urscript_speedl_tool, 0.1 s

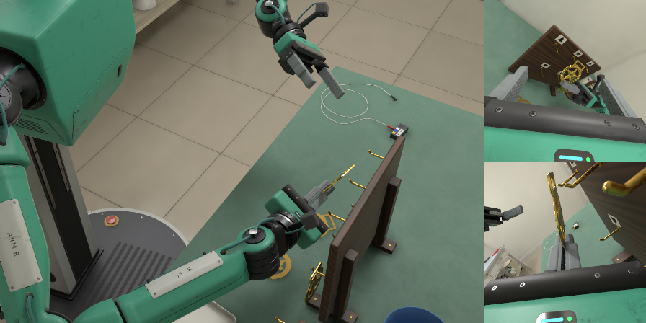R 156 882 781, 64 6 76, 66 46 -59, 3. L 160 773 958, 46 23 -86, -59 -64 -49, 110. Camera 1064, 0 72 70, 100 0 0

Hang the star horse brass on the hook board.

speedl(in_tool([-0.006, 0.034, 0.000, 0.00, 0.00, 0.00]), a=5) # right
rq_move(255) # right
speedl(in_tool([0.000, 0.000, 0.000, 0.00, 0.00, 0.00]), a=5) # left
rq_move(0) # left
